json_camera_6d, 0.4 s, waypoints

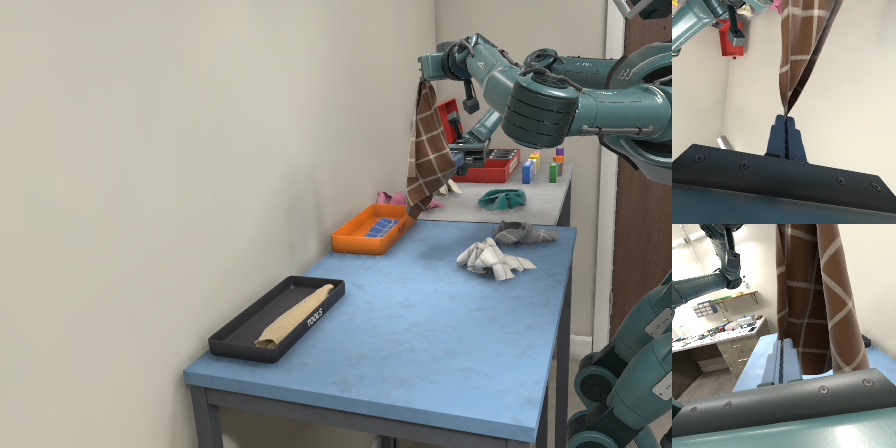R 254 -132 1415, -36 28 -89, -93 -3 37, 2. L 192 -313 1337, -28 -8 96, -95 14 -27, 2. Base. Camera 499, -7 -96 -28
{"right": {"position": [0.254, -0.132, 1.415], "rotation": [-0.079, -0.960, -0.269, -0.929, -0.027, 0.368], "gripper": 0.002}, "left": {"position": [0.192, -0.313, 1.337], "rotation": [0.115, 0.987, 0.113, -0.953, 0.142, -0.268], "gripper": 0.002}, "base": [0.000, 0.000, 0.000]}

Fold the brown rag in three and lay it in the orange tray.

{"right": {"position": [0.255, -0.136, 1.414], "rotation": [-0.078, -0.956, -0.281, -0.930, -0.032, 0.367], "gripper": 0.028}, "left": {"position": [0.192, -0.314, 1.337], "rotation": [0.112, 0.987, 0.118, -0.953, 0.140, -0.268], "gripper": 0.000}, "base": [0.000, 0.000, 0.000]}
